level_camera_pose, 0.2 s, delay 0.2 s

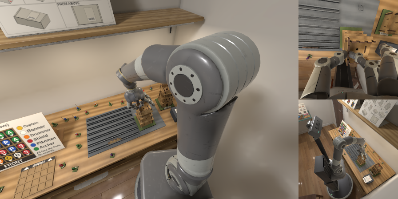R -76 587 427, 10 99 4, 90 -11 42, 0, tips 0 -13 175, 30 99 175, 0 10 177, -30 100 175. Base. Camera 1646, 0 77 64, 100 0 0
R481647357510599504590489542000t500500500i500500500m500500500r500500500 B500500500

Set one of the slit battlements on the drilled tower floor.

R481649357510599505590489542000t500512495m500481491
